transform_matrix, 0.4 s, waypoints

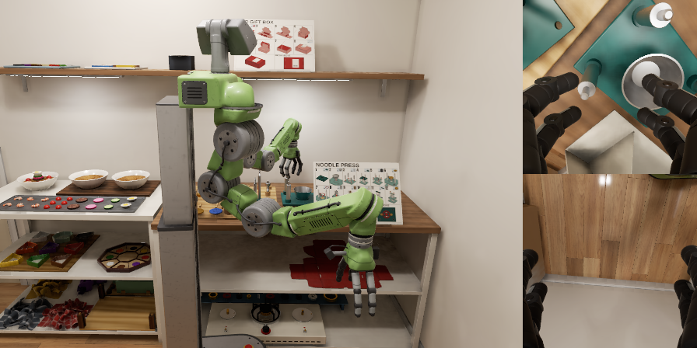R 382 -421 926, -1 0 -100, 0 100 0, 126, tips 18 -74 147, 18 74 147, -18 74 147, -18 -74 147. L 406 589 943, 1 0 -100, 80 60 1, 57, tips 19 37 147, 18 -36 146, -18 -36 146, -18 36 147. Base. Camera 29 -1218 1522, 11 95 -30, 99 -12 1
right matrix: -1.000 0.000 -0.006 0.382 0.000 1.000 -0.002 -0.421 0.006 -0.002 -1.000 0.926; gripper: 0.126; thumb: 0.018 -0.074 0.147; index: 0.018 0.074 0.147; middle: -0.018 0.074 0.147; ring: -0.018 -0.074 0.147
left matrix: -0.604 0.797 0.009 0.406 0.797 0.604 0.001 0.589 -0.005 0.008 -1.000 0.943; gripper: 0.057; thumb: 0.019 0.037 0.147; index: 0.018 -0.036 0.146; middle: -0.018 -0.036 0.146; ring: -0.018 0.036 0.147
base: 0.000 0.000 0.000

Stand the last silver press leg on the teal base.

right matrix: -1.000 0.000 -0.001 0.378 0.000 1.000 0.000 -0.423 0.001 0.000 -1.000 0.926
left matrix: -0.604 0.797 0.014 0.402 0.797 0.604 0.003 0.586 -0.006 0.013 -1.000 0.946; thumb: 0.019 0.037 0.146; middle: -0.018 -0.037 0.147; ring: -0.018 0.037 0.147
base: -0.001 -0.001 0.000
